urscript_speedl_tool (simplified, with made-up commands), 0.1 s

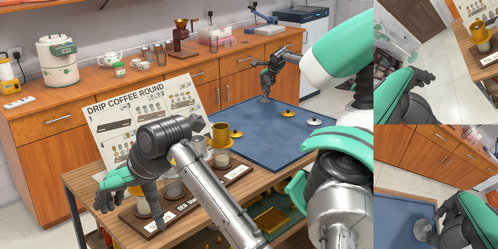R 313 632 1599, 1 100 0, -19 0 98, 11, tips 15 29 124, 15 66 125, 6 44 74, -10 40 66, -21 40 60. L -125 442 557, 0 100 0, 80 0 -61, 96, tips 15 12 123, 21 -106 124, 4 -106 125, -13 -107 122, -28 -104 102. Base. Camera 685, -3 43 90, 100 7 0

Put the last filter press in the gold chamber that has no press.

right: speedl(in_tool([-0.001, -0.004, 0.030, 0.00, 0.00, 0.00]), a=5)
right: rq_move(238)
right: set_thumb([0.000, -0.016, 0.004])
right: set_index([0.000, 0.000, 0.000])
right: set_middle([0.000, 0.000, 0.000])
right: set_ring([0.000, 0.000, 0.000])
right: set_little([0.000, 0.000, 0.000])
left: speedl(in_tool([0.000, 0.000, 0.000, 0.00, 0.00, 0.00]), a=5)
left: rq_move(0)
left: set_thumb([0.000, 0.000, 0.000])
left: set_index([0.000, 0.000, 0.000])
left: set_middle([0.000, 0.000, 0.000])
left: set_ring([0.000, 0.000, 0.000])
left: set_little([0.000, 0.000, 0.000])
set_base([0.000, 0.000, 0.00])
